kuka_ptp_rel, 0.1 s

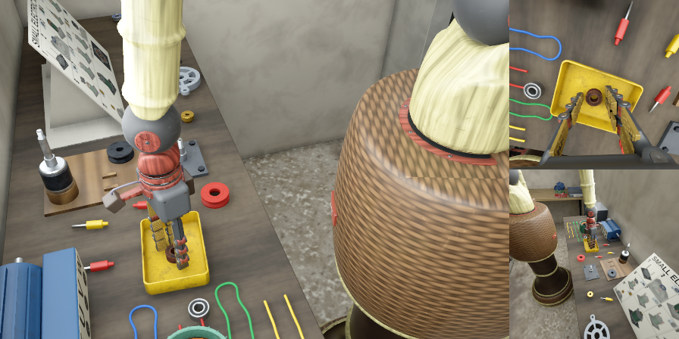R joints -4 31 41 99 1 8 147, 481 34 25, 1 0 -100, 59 -80 0, 46. Torso joints 353. Camera 309 561 699, 4 -74 -67, -100 -4 -1

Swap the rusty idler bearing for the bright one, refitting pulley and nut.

PTP_REL {A1 -0.10, A2 -0.77, A3 -0.33, A4 0.45, A5 -0.24, A6 0.75, A7 0.35}
GRIP(51.3)
